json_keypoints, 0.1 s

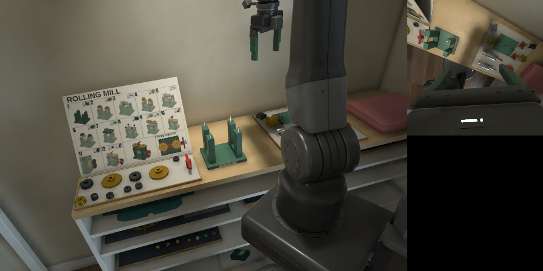R 398 -299 355, 0 0 -100, -2 -100 0, 110. Camera -110 457 629, 63 -55 -55, -70 -71 -9
{"arm": {"points": [398.4, -298.9, 474.9, 399.6, -233.7, 355.1, 396.9, -363.6, 354.8]}}

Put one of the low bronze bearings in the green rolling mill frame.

{"arm": {"points": [386.1, -328.1, 442.5, 390.7, -283.0, 322.6, 381.1, -372.5, 322.4]}}
